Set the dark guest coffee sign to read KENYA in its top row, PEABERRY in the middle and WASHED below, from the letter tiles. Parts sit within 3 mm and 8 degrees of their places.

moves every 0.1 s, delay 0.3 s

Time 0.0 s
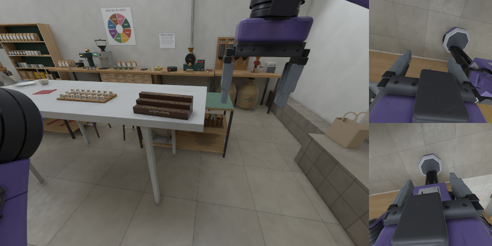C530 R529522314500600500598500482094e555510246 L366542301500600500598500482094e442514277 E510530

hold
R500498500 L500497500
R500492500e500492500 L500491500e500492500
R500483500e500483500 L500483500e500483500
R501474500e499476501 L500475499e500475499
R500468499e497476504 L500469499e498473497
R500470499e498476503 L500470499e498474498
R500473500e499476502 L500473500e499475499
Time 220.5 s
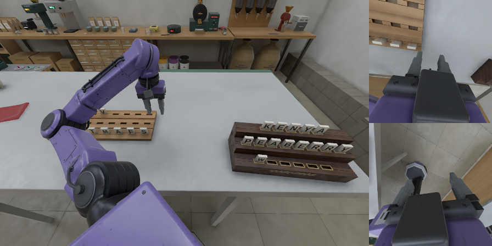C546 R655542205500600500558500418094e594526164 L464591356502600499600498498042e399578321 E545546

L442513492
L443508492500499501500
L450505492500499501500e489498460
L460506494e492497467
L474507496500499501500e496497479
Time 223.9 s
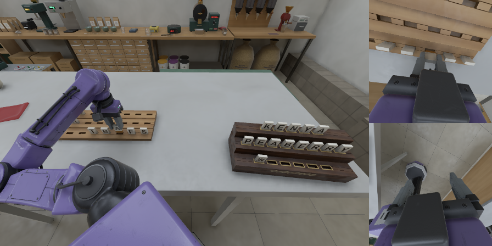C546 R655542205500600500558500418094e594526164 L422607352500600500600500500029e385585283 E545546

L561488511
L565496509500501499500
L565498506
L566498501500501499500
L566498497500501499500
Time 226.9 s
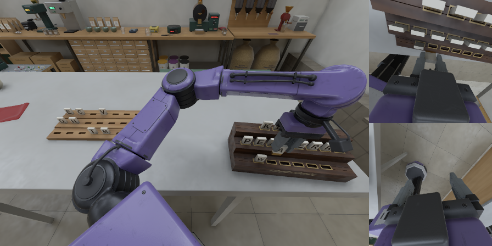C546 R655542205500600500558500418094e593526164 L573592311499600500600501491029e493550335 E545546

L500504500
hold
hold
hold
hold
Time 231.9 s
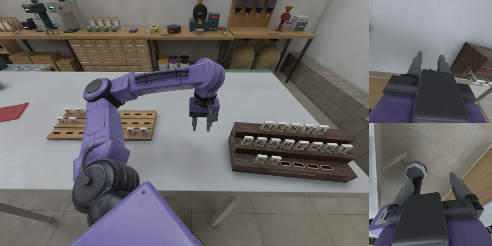C546 R655542205500600500558500418094e594526164 L510598340501600501600499495042e428563343 E545546

L439504523500499501500
L438503520500499501500
L438503512500499501500
L439503502500499501500e467514455
L445503494500498501500e472511455
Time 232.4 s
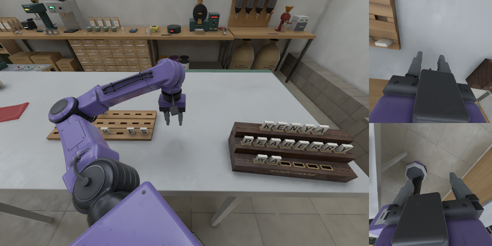C546 R655542205500600500558500418094e594526164 L483602352501600500600499497042e405572329 E545546

L452504490e477512458
L463506491
L476509494500499501500
L488507497
L495505499
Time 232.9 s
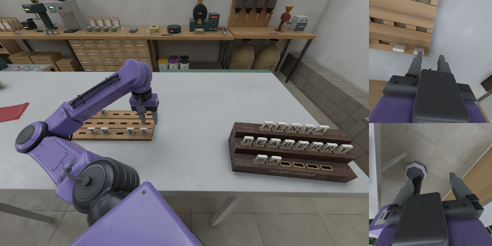C546 R655542205500600500558500418094e594527164 L457603353501600500600499499042e392579309 E545546

hold
hold
hold
hold
hold
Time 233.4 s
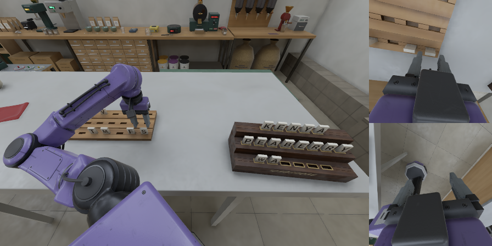C546 R655541205500600500558500418094e594526164 L450605351501600500600499500042e389581303 E545546

hold
L500508500
L500516500
L501521500
L500519500
L500514500
L500508500
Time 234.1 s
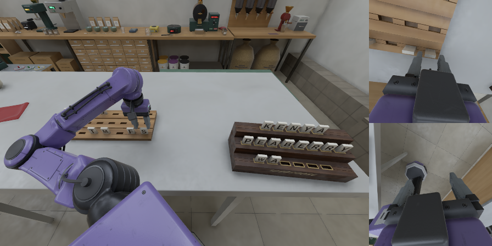C546 R655541205500600500558500418094e594526164 L450609351500600500600500500042e389583302 E545546

L500504500
hold
hold
L500500500500500500472
hold
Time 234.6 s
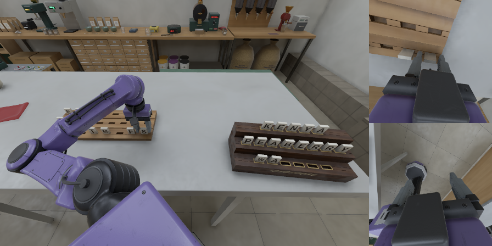C546 R655541205500600500558500418094e594526164 L450614351500600500600500500042e389586301 E545546

hold
hold
L500498500
L500493500
L501486500
L508479502
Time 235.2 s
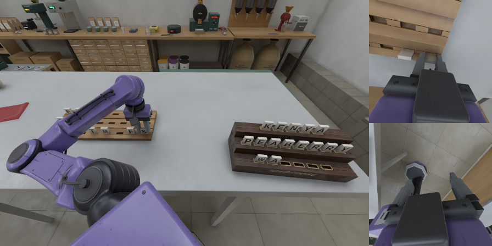C546 R655541205500600500558500418094e594526164 L450614351500600500600500500029e389586301 E545546

L519476504500501500500
L535479509
L548486512
L556493508500501500500
L559496500
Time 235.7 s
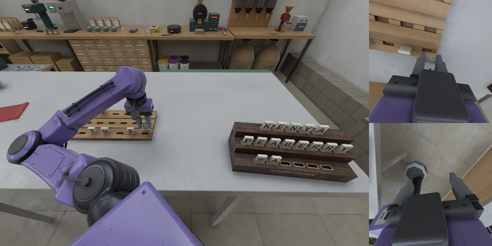C546 R655541205500600500558500418094e594526164 L455606352500600500600500499029e390581305 E545546

L559497490
L559495483501501499500
L559493479
L559491477500501499500
L558486476499501499500
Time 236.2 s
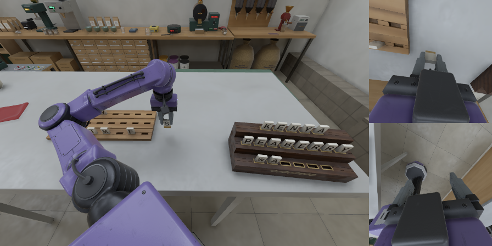C546 R655541205500600500558500418094e594526164 L479603353499600500600501498029e402573325 E545546

L556481477
L554475477500501499500
L552471478
L552468478501501499500
L552468479
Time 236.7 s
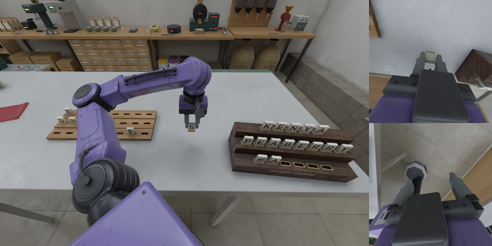C546 R655541205500600500558500418094e594526164 L506597343499600500600500497029e422564341 E545546

L553472478500501499500
L554478478e557478499
L557486477500501499500e559483496
L558492476e560488493
L559496476500501499500e559490489
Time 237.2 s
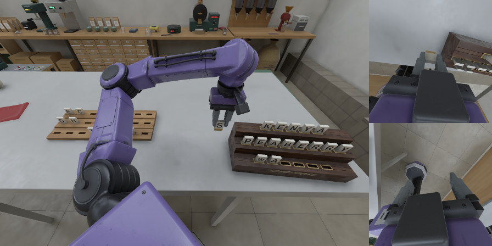C546 R655541205500600500558500418094e594526164 L530584333500600500600500495029e447551346 E545546

L559498476500501499500e558494485
L560499476500502499500e558496480
L559500476e557498476
L558505477e555502473
L556511478e553506471
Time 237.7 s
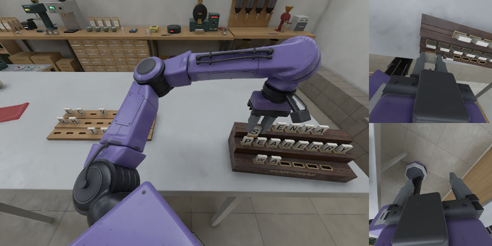C546 R655542205500600500558500418094e594526163 L556581322499600500600501494029e474545342 E545546

L549524481501501499500e544515475
L540535485e533522482
L526540491501501498500e521524492
L515538496e511522499
L506529500500501499500
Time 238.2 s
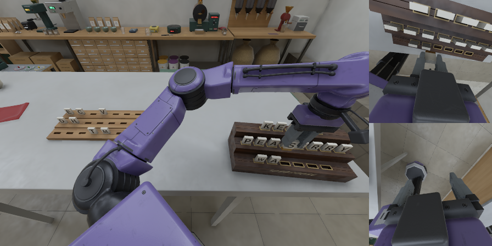C546 R655542205500600500558500418094e594526164 L581586312499600499600501492029e499547330 E545546

L501519501500501499500
L500509501
L500504500
L500501500
hold
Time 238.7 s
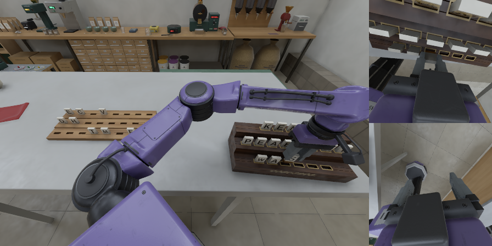C546 R655542205500600500558500418094e594526163 L586600310500600500600500491029e505555328 E545546

hold
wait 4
L500501500
L499502500
L499504500
L499505500
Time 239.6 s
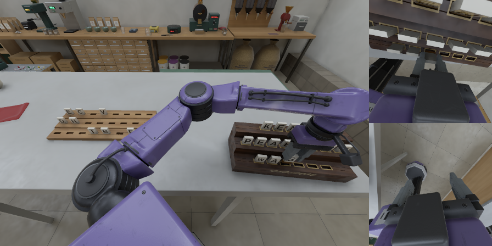C546 R655542205500600500558500418094e594526164 L586601310500600500600500491029e505556328 E545546

L500506500
L500506500
L500506500
L500506500
L500506500
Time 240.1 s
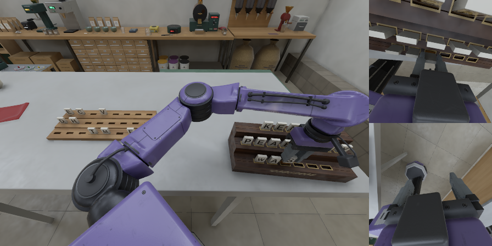C546 R655542205500600500558500418094e594526164 L586603310500600500600500491029e505557329 E545546

L499506500
L499505500
hold
hold
L500500500
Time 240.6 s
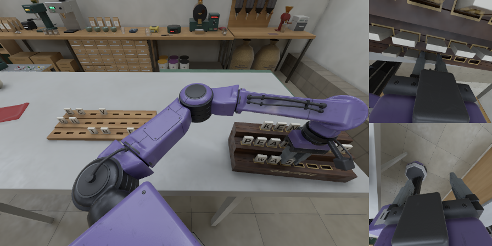C546 R655542205500600500558500418094e594526164 L586606310500600500600500490029e505558329 E545546

hold
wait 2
L500500500500500500510
L500501500500500500507
hold
L500496500
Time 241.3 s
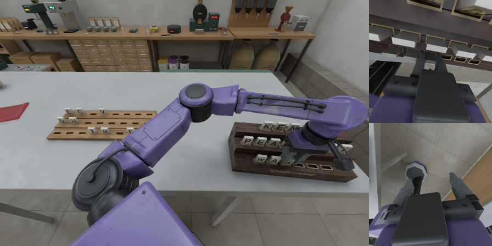C546 R655542205500600500558500418094e594526164 L586606310500600500600500491029e505558329 E545546

L499487501
L497472501
L493459502500500500506e496478497
L482453507e486477504
L468457513500499500500e473478514
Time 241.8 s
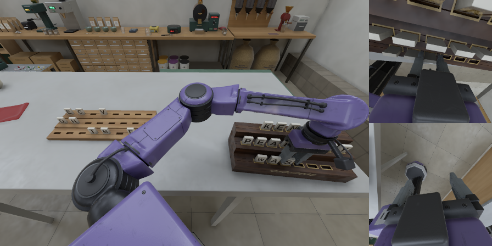C546 R655542205500600500558500418094e594526164 L586604310500600500600500491036e504557329 E545546

L454469519e458483524
L445482523e450489528
L440493525500499501500e445497529
L438500526e442501526
L438503525e441505522
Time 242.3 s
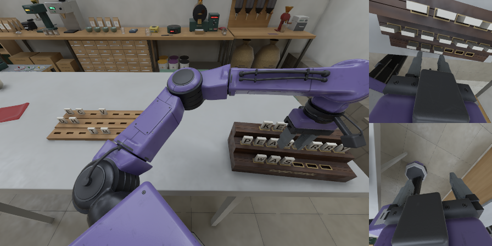C546 R655542205500600500558500418094e593526164 L576587314501600500600499491042e495547333 E545546

L439505525e440508518
L439506525e440510513
L439507525499499501500e439512509
L438509525e438515504
L439510525500499501500e439518500
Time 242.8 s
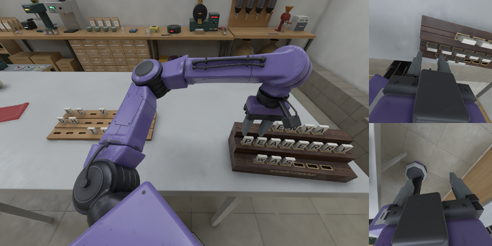C546 R655542205500600500558500418094e594526164 L549585325501600501600499492042e469548344 E545546

L439512524e440518494
L440513524500499502500e441520490
L440514524e442524486
L440514525
L439514525500499501500
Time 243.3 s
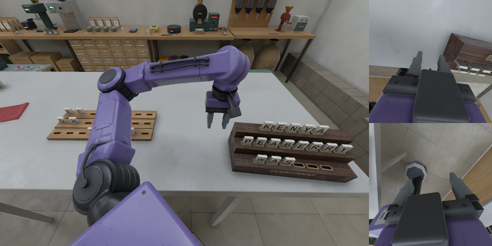C546 R655542205500600500558500418094e594526164 L522589336501600500600499493042e441555346 E545546

L439513525
L439511524
L438509523
L437506520500499501500
L436505516
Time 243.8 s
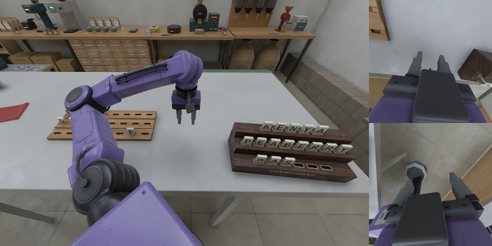C546 R655542205500600500558500418094e594527163 L495595347501600500600499494042e415566337 E545546

L436504512
L435504510e471515458
L434504508500499502500e473508456
L433504507e476499455
L434503507e479494455
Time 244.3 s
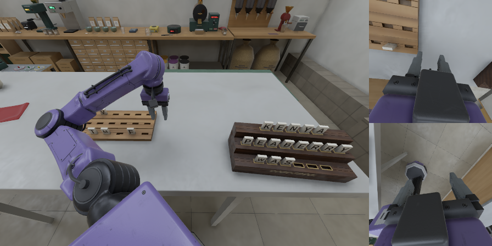C546 R655542205500600500558500418094e594527163 L467598356501600500600499495042e398577320 E545546

L434502507500499501500e483491457
L434502507e486489459
L433503506e490489464
L433503506500499501500e493495470
L434502507e495497476
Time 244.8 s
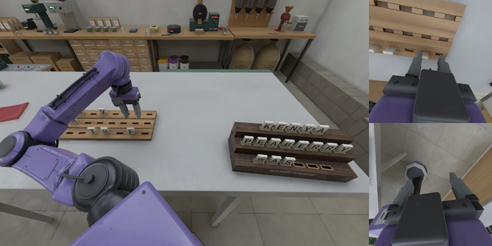C546 R655542205500600500558500418094e594526164 L437599359501600500600499496042e387577300 E545546

L434502507e497502482
L434503507e498500488
L434503507500499501500e499500492
L434502507e500500499
L435501507e500497501
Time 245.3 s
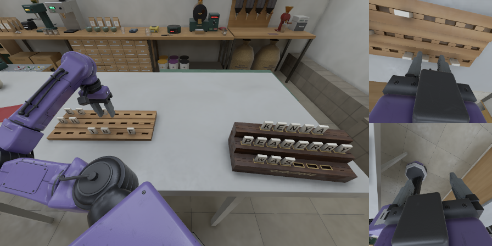C546 R655542205500600500558500418094e594526164 L408600362501600500600499497042e384575287 E545546

L436502506e501499505
L443504506501499501500e501498507
L452505505
L467508504500499501500
L480508503
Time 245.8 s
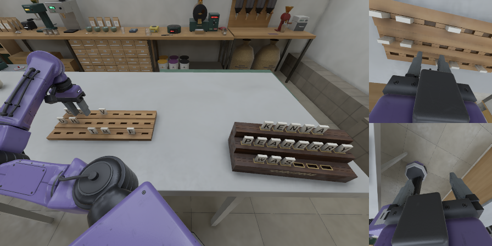C546 R655542205500600500558500418094e594526164 L378601365501600500600499498042e384574286 E545546

L491506502
hold
hold
hold
hold
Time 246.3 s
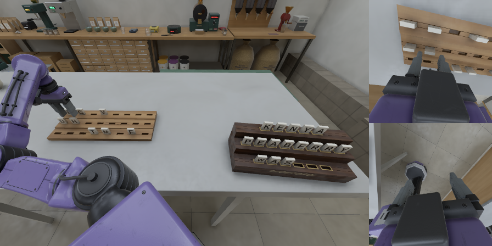C546 R655542205500600500558500418094e594527163 L364605366501600500600499499042e385576290 E545546

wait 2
L500508501
L500516501
L500521501
L500519501
L500514500
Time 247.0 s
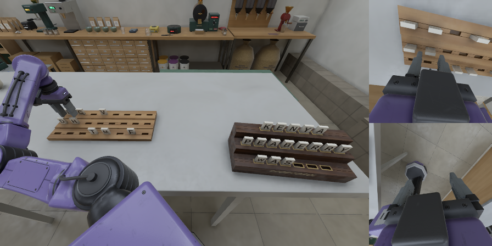C546 R655542205500600500558500418094e594527163 L363605367500600500600500499042e385577290 E545546

L500509500
hold
hold
L500500500
L500500500500499500472
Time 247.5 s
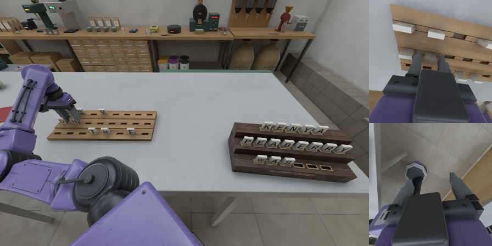C546 R655542205500600500558500418094e594527163 L363613367500600500600500499042e385581289 E545546

hold
hold
hold
L500499500
L500493500
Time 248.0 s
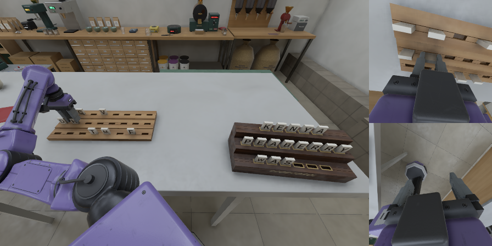C546 R655542205500600500558500418094e594527163 L363613367500600500600500500029e385581289 E545546

L502486500
L511480498e498489499
L524478497500501500500e498488494
L542482495e497487490
L556488494500501500500e498488487
L564494492
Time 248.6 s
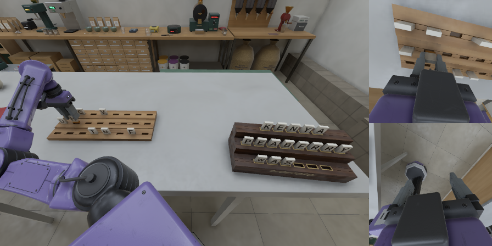C546 R655542205500600500558500418094e594526163 L366608366500600500600500500029e385578289 E545546

L567496492500501499500
L567498492
L567497493
L567497493499501499500e501489507
L568497493
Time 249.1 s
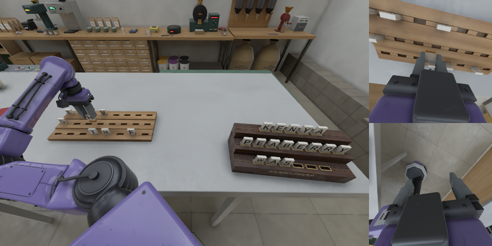C546 R655543205500600500558500418094e594527163 L391604364499600501600501499029e384574284 E545546

L568496493
L568496493500501499500
L567496492
L567496492e508492531
L567496492
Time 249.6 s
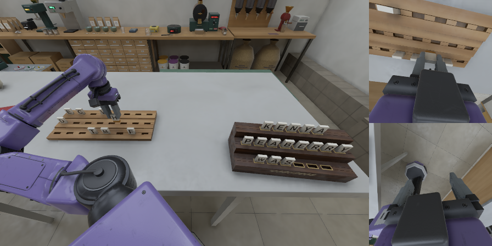C546 R655542205500600500558500418094e594526164 L421602361499600500600501498029e384567287 E545546

L568496493500501499500
L568496493
L567496493
L567495490500501499500
L566493488e537516556
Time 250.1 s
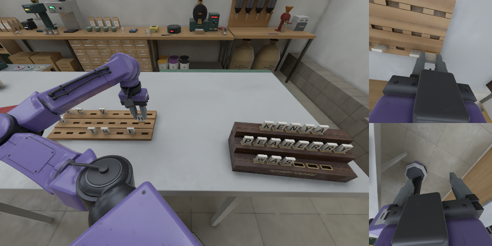C546 R655542205500600500558500418094e594526164 L451600358499600500600501497029e389562302 E545546

L565491484e543522556
L564489481500501499500e550522553
Re500500500 L562486479e554513547
L561483478e557502539
L560479477e558490533
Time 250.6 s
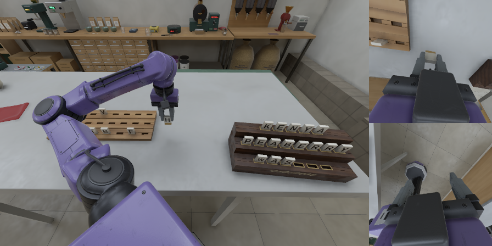C546 R655542205500600500558500418094e594526164 L481597352500600500600500496029e403566326 E545546

L559477476500501500500e557479526
L559477476e556472519
L559478477e554464511
L560482477e553463505
L560485477e554466500
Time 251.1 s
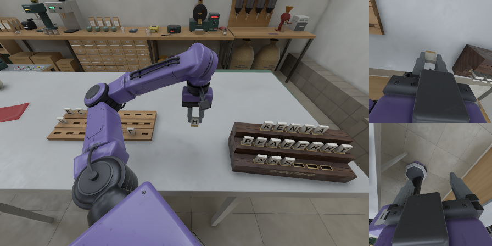C546 R655542205500600500558500418094e594527163 L509589342499600500600501494029e429566344 E545546

L561490477500501498500e557475497
L562494477e559485495
L563497477e561491492
L563499476e561495488
L563501476499501499500e560497483
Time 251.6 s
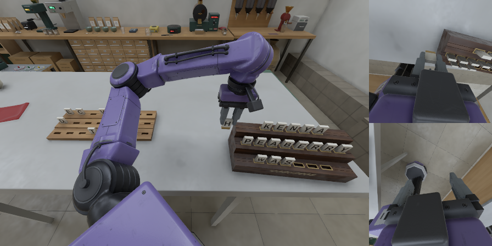C546 R655542205500600500558500418094e594526164 L536581332499600501600501494029e454550346 E545546

L563501476e559499478
L563501476e558501473
L563502476500501498500e559501467
L563505477e557505462
L561510477e556508457
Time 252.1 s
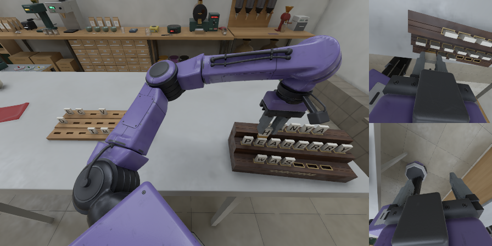C546 R655542205500600500558500418094e594527164 L564581321498600500600502493029e483546340 E545546

L555522480500501498500e547517460
L546535483e538523467
L531542490e525526481
L517542495499501499500
L507533500
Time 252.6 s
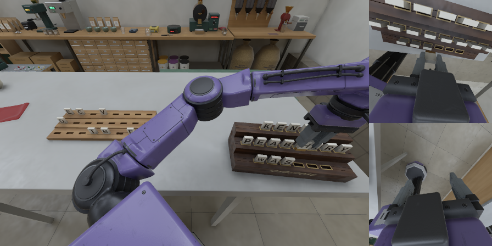C546 R655542205500600500558500418094e594526164 L591585311499600501600501492029e508548322 E545546

L502523501499501499500
L500512501
hold
hold
L500500500
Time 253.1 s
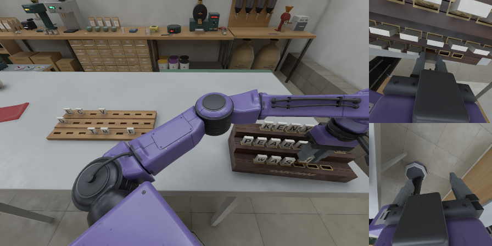C546 R655542205500600500558500418094e594526163 L598600309500600500600500491029e515557316 E545546

hold
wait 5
L500502500
L499504500
L499506500
L499506500
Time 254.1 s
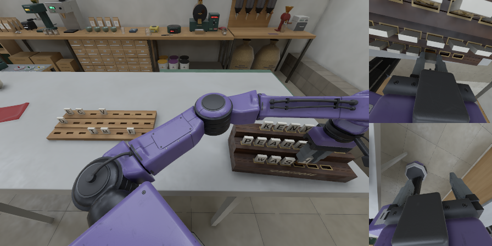C546 R655542205500600500558500418094e594526164 L598601309500600500600500491029e515558317 E545546

L500506500
L500506500
L500506500
L500506500
L500506500
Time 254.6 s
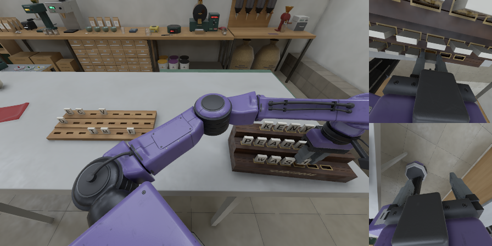C546 R655542205500600500558500418094e594526164 L597603309500600500600500491029e515559318 E545546

hold
hold
L499502500
hold
hold
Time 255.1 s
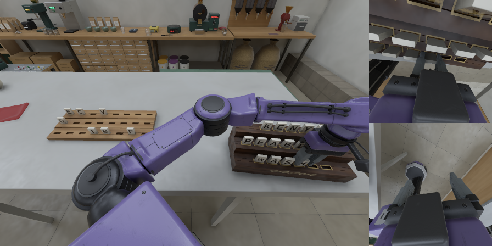C546 R655542205500600500558500418094e594526164 L598606309500600500600500491029e515560318 E545546

hold
L500500500500500500500
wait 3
L500500500500500500510
L500501500500500500507
L500502500
hold
L499498500
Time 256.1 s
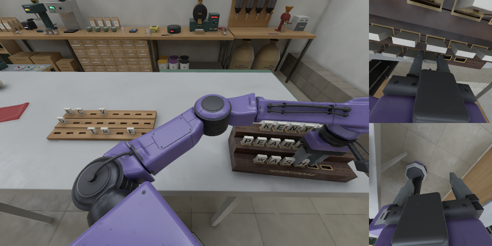C546 R655542205500600500558500418094e594526164 L598606309500600500600500491039e515560318 E545546

L499491500
L498479501
L496464502
L488454504500500500506e493478502
L475452509e481477515
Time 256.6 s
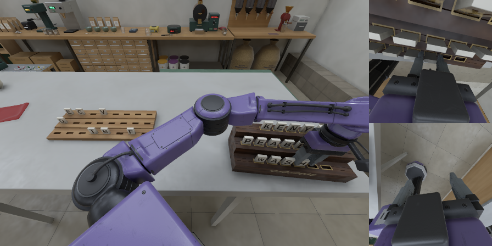C546 R655542205500600500558500418094e594526164 L597604309500600500600500491036e514559318 E545546

L460460515e468479529
L448474521500499500500e455484540
L440488524e447491543
L437497525e443496541
L436502524e442500536
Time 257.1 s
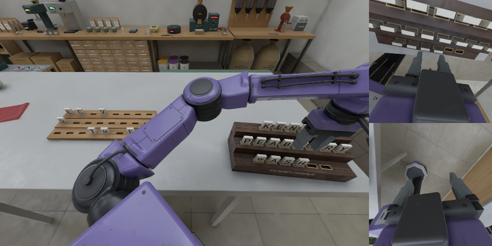C546 R655542205500600500558500418094e594526164 L588586313501600501600499491042e508550323 E545546

L437503523499499502500e441503530
L437505523e440506525
L437506523e438508520
L437507524500499501500e438509515
L437508524e438511510
